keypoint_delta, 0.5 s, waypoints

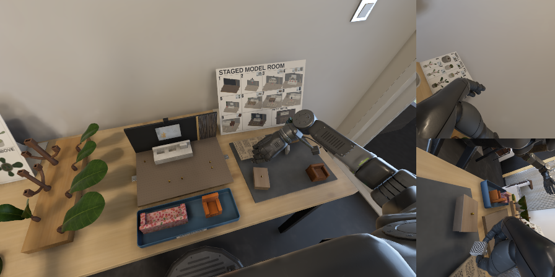R 195 615 413, -37 86 34, -68 0 -74, 14, tips 15 27 124, 15 67 125, 7 44 63, -10 41 57, -22 41 52. L -533 286 54, 35 -13 93, 94 4 -35, 96, tips 15 12 123, 21 -106 124, 4 -106 125, -13 -107 122, -28 -104 102. Base. Head -14 50. Camera 664, 0 77 64, 100 0 0

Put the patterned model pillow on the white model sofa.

R379487489508490519522491545t501512497i502488497m500500500r499501499l500500499 L499501500501499500501499500 B500500500
